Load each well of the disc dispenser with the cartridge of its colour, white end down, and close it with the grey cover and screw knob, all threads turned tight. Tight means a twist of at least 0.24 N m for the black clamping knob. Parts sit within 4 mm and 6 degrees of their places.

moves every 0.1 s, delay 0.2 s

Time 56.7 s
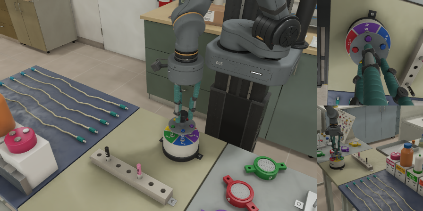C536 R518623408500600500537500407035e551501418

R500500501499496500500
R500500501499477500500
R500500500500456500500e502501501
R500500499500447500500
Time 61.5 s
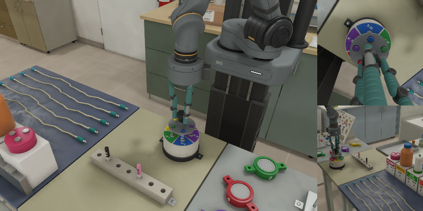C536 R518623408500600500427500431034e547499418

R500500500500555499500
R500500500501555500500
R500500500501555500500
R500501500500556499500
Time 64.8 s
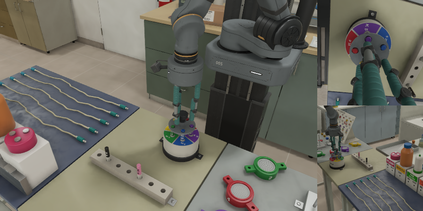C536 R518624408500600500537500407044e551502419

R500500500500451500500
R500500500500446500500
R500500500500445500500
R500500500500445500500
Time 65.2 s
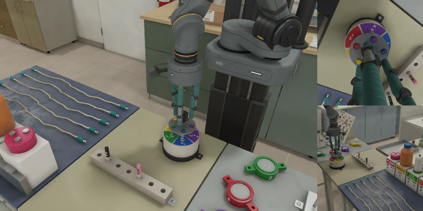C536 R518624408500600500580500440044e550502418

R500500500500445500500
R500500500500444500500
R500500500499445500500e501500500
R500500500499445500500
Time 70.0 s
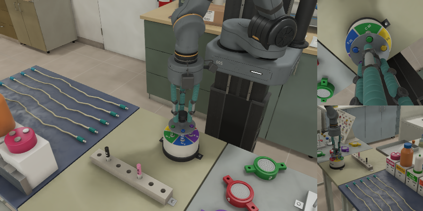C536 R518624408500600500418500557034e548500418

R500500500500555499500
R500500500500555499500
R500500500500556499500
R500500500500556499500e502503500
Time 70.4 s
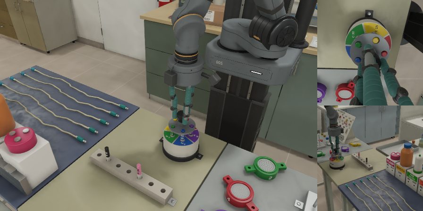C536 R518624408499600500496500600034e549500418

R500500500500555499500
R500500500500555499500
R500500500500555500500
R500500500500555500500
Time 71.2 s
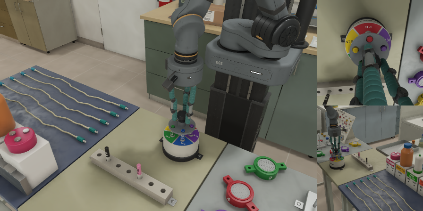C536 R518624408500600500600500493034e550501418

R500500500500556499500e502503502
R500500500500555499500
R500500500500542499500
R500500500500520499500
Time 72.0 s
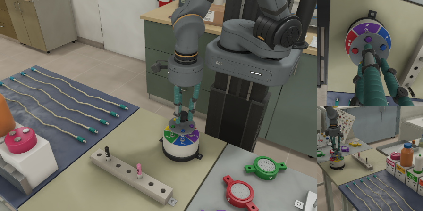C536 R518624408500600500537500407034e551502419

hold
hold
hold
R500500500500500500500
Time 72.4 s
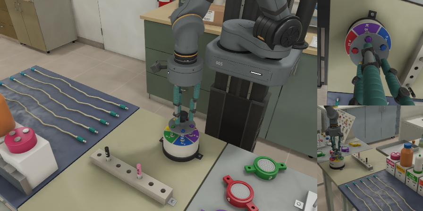C536 R518624408500600500537500407042e550502419

hold
R501500500500488500500
R500500500500465500500
R500500500500450500500
R500501500499445500500
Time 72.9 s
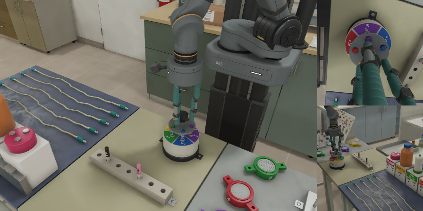C536 R518624408500600500550500413044e550502418

R500500500499445500500
R500500500500445500500
R500500500500445500500
R500500500499444500500
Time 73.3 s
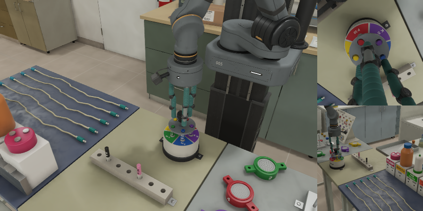C536 R518624408500600500595500468044e549502418

R500500500499445500500
R500500500500445500500
R500500500500445500500
R500500500499445500500e503501501
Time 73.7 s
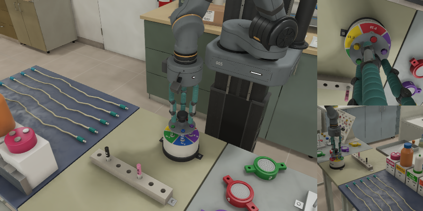C536 R518624408500600500582500558044e548501418

R500500500499445500500
R501500500500445500500
R499500500500445500500
R499500500500445500500
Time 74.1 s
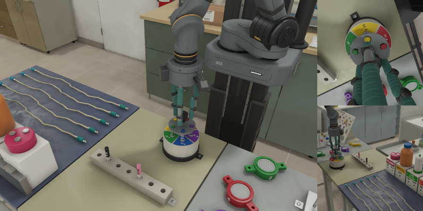C536 R518624408500600500522500597044e549501418

R500500500499445500500
R501500500499445500500
R500500500500445500500
R500500500500445500500
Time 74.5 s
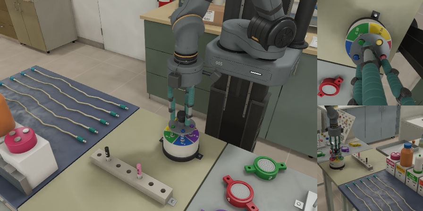C536 R518624408500600500434500576044e548500418

R500500500500445500500e502500500
R500500500500444500500
R501500501500457500500
R500500500500479500500
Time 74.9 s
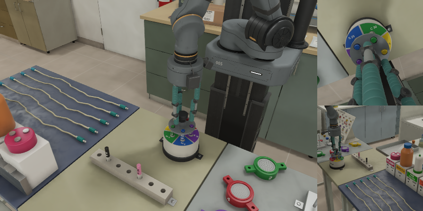C536 R518624408500600500400500502044e547500418

R499500500
hold
R500500500500501500480
hold
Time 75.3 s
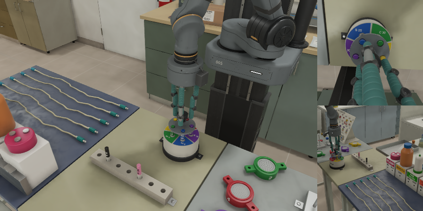C536 R518624408500600500404500473044e547500418

hold
R500500500
hold
hold
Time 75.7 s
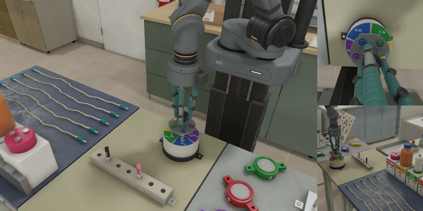C536 R518624408500600500403500474035e547500418

hold
hold
R500500500500512500500
R500500500500534500500
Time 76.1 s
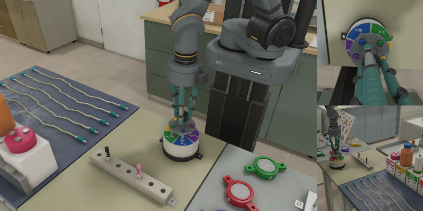C536 R518624408500600500403500474034e547500418

R500500500500550500500
R500500500500555500500
R500500500500555500500
R500500500500555500500
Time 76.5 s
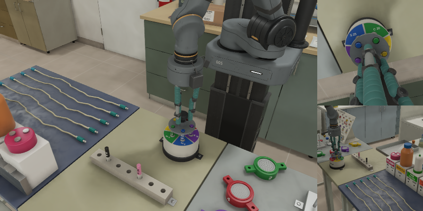C536 R518624408500600500404500528034e548500418

R500500500500555500500
R500500500501555499500
R500500500501555499500
R500500500500555500500
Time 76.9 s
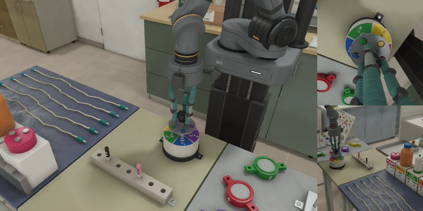C536 R518624408500600500456500590034e548501418

R500500500500543500500
R500500500500521500500
hold
hold
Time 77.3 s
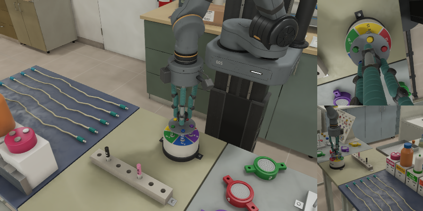C536 R518624408500600500520500598034e548501418

R500500500500501500514
hold
hold
hold
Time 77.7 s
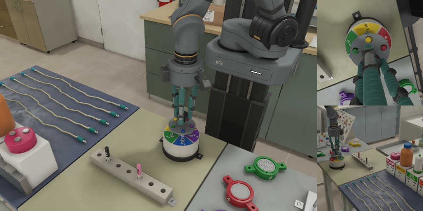C536 R518624408500600500524500597035e548501418

hold
hold
R500499500
R500493500
R500485500500500500527
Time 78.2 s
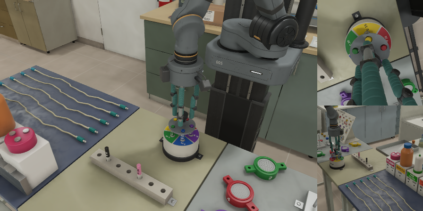C536 R518624408500600500525500597048e548501418

R500474499
R500467500
R500465500
R500467499
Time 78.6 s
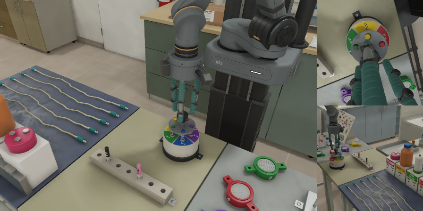C536 R518615408499600500525500597056e556496420

R500475500
R500484500
R500492500
hold
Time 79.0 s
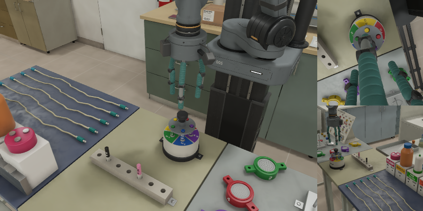C536 R518604408499600500525500597075e562493423

hold
hold
hold
hold
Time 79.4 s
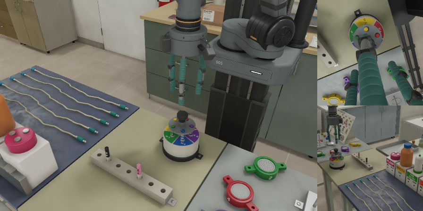C536 R518602408500600500525500597075e563493423

hold
hold
hold
hold
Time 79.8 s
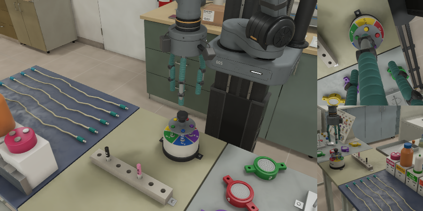C536 R518602408500600500525500597075e563493423

hold
hold
hold
hold
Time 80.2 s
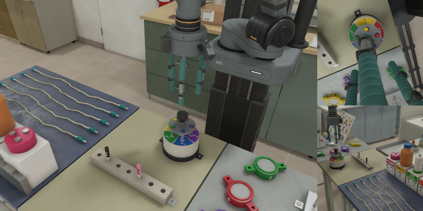C536 R518602408500600500525500597075e563493423

done
